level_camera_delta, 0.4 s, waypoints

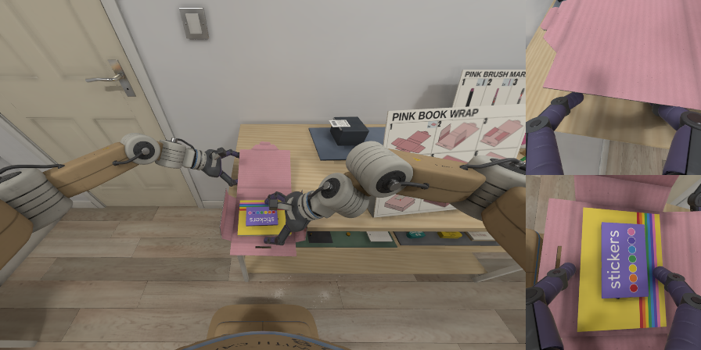R 16 445 252, -55 80 24, 2 -27 96, 93, tips 0 -53 146, 0 56 146. L -74 437 450, 74 57 35, 15 36 -92, 73, tips 0 45 146, 0 -44 147. Base. Head 0 46. Camera 469, 0 72 69, 100 0 0

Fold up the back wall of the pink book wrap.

R500508506482500499499t500496500i500495501 L500480495500500500500t500500500 B500500500 E501500
